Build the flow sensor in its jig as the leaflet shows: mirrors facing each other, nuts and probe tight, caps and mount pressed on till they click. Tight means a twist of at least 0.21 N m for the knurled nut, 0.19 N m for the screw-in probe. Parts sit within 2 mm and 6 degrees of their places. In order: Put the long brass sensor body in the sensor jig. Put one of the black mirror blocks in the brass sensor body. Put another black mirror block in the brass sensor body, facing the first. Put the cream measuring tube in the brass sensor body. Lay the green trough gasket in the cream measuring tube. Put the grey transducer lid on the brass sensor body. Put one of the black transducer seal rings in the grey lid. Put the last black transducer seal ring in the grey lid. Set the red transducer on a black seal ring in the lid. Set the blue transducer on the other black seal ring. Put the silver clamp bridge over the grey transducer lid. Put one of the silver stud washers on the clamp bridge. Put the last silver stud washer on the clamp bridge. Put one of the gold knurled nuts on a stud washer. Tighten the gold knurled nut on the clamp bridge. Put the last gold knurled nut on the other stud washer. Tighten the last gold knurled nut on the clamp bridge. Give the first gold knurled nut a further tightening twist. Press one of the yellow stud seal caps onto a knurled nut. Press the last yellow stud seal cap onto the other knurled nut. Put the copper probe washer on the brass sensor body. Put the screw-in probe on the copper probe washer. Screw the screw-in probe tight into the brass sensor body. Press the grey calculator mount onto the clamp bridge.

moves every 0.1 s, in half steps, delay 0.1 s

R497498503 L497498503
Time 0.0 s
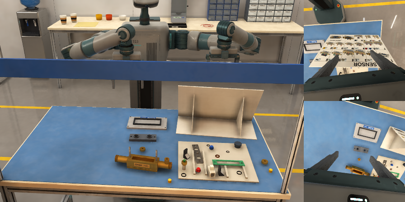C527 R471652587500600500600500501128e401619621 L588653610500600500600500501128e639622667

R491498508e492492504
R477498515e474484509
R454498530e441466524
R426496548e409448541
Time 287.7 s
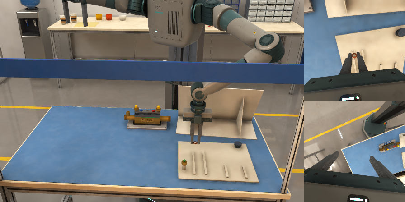C527 R395595678500600500583500444128e380562754 L546706550500600500600500492020e615592549

L371476548e379512470
L371476548
L371476548
L371476551
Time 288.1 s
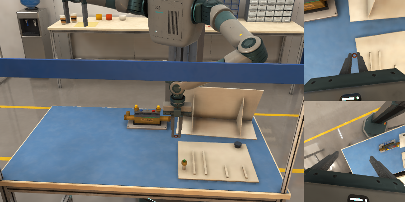C527 R395595678500600500583500444128e380562754 L523702558500600500600500492020e594594544

L373476553
L376476558e369508500
L381476565e370506506
L386474574e372506513
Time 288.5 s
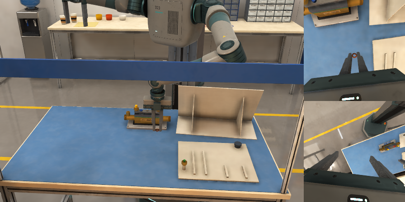C527 R395595678500600500583500444128e380562754 L501698567500600500600500492020e572595544

L393474585e377508520
L402474595e380506525
L414476606e386510530
L429476616
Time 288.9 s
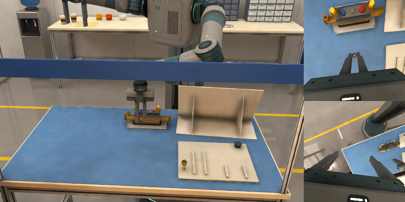C527 R395595678500600500583500444128e380562754 L482694582500600500600500492020e552597548

L443478624
L455486629
L462496630
L468512619
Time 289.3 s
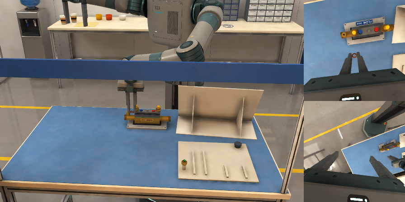C527 R395595678500600500583500444128e380562754 L472691603500600500600500492020e535600554

L473526600
L484538570
L493540543
L499534520
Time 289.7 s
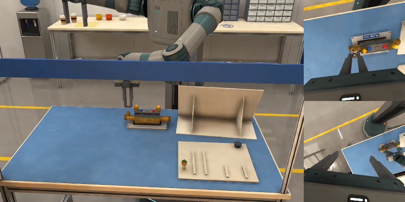C527 R395595678500600500583500444128e380562754 L467696619500600500600500492020e525606562

L501524508
hold
hold
L503500503
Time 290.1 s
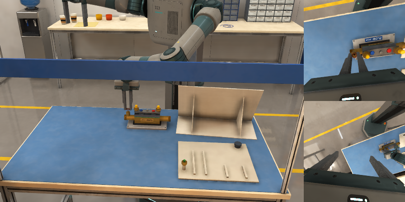C527 R395595678500600500583500444128e380562754 L467700620500600500600500492020e525609563

hold
hold
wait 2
L503498500
L504498498
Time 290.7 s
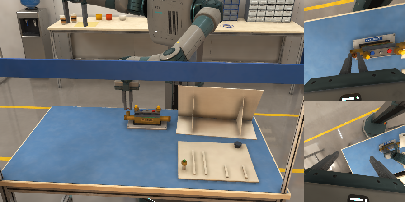C527 R395595678500600500583500444128e380562754 L467700620500600500600500492020e525609563

hold
hold
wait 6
L503508500
L501516498498498499500
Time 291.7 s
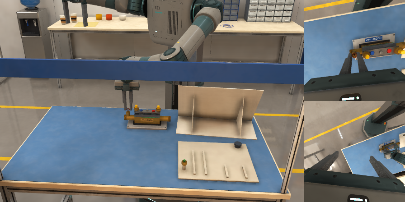C527 R395595678500600500583500444128e380562754 L467700620500600500600500492020e525609563

L501520498
L501516498
L501510498500500500500
hold
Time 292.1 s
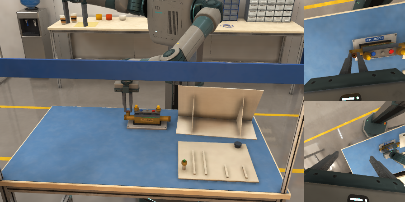C527 R395595678500600500583500444128e380562754 L467703620500600499600500493020e525611564

hold
hold
L503500500500500500515
L503500500500500500507
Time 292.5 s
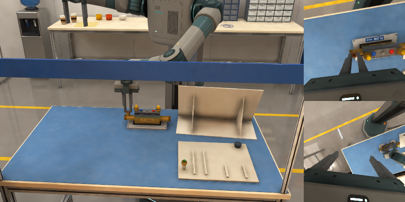C527 R395595678500600500583500444128e380562754 L467703620500600500600500493034e525611564

hold
hold
L503490503
L504476501
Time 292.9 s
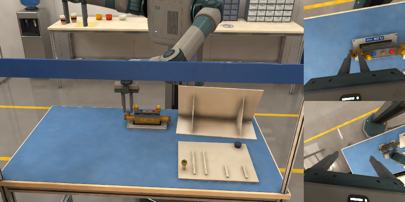C527 R395595678500600500583500444128e380562754 L467703620500600500600499493027e525611564

L505448497
L508416491500496500500
L518394476500486500506
L533390454500472500500
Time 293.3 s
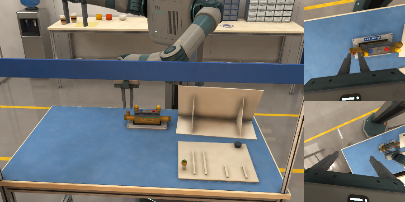C527 R395595678500600500583500444128e380562754 L468692618500600500600500495033e526603560

L551404430500458500500
L564428410500448500500e593448442
L573454394500440500500
L576476387500434500500
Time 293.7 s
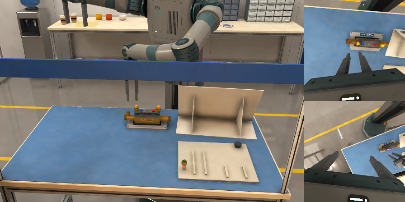C527 R395595678500600500583500444128e380562754 L477678604500600500597501523033e541594551

L578496385501432498500
L579510386501432498500
L579522386500434500500
L579528386498434499500
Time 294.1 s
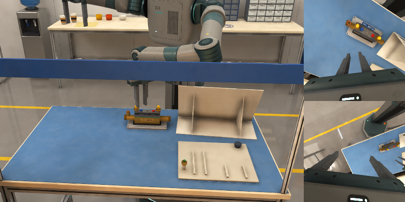C527 R395595678500600500583500444128e380562754 L490679584500600500580500560033e563594545

L578534385498434499500e611508491
L576538387498434499500e602506497
L576542387499434502500
L575542388499434502500
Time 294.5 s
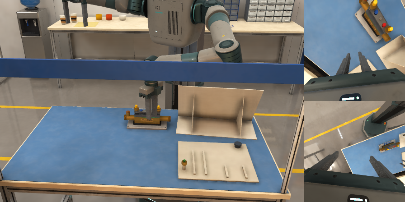C527 R395595678500600500583500444128e380563754 L503685565500600500551499586033e582596544

L575542388499436502500
L577542389498436499500
L577542389498436499500
L577542389498434499500
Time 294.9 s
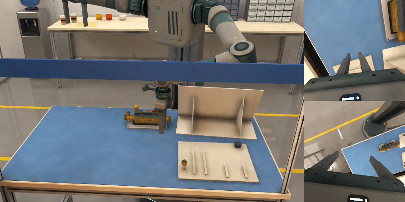C527 R395595678500600500583500444128e380563754 L515693546501600501515499599033e596598546

L574542390497436500500e548508511
L573540391499438502500e536508510
L568536400499442502500
L559532414497450500500
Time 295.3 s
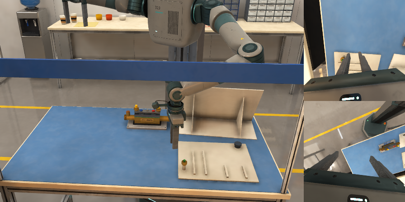C527 R395595678500600500583500444128e380562754 L527700527500600501478499597033e603600547

L548526433497460500500
L535518451497470500500
L523510467497480500500
L513506482
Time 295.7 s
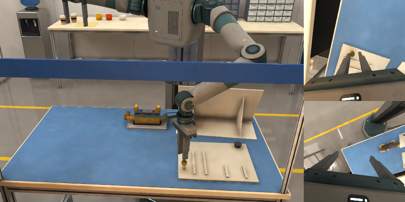C527 R395595678500600500583500444128e380562754 L534704517500600500458500591033e605601548

L506502492500496500500
L504500498500498500500
hold
hold
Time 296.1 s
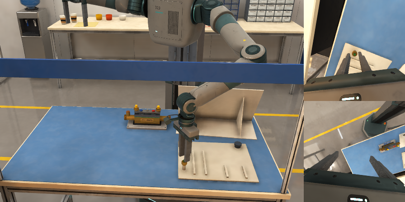C527 R395595678500600500583500444128e380562754 L535704516500600500456500590033e605602549

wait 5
L500498503
hold
hold
L503506503
L503516503
L505530504
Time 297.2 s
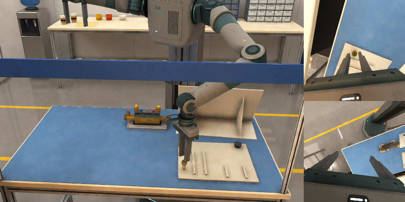C527 R395595678500600500583500444128e380562754 L535705516500600500456500590033e605602549

L503536503
L502532501
L502524501
hold
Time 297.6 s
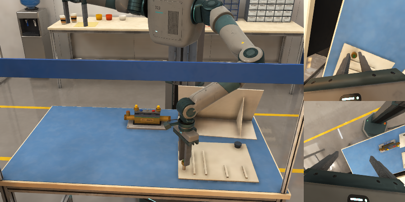C527 R395595678500600500583500444128e380562754 L535711517500600500456500590033e604605549

hold
hold
L502498501500500500485
hold
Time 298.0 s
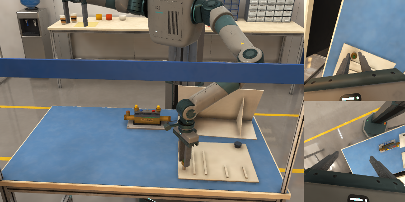C527 R395595678500600500583500444128e380562754 L535712517500600500456500590031e604605549

hold
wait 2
L502498501499500502494
hold
hold
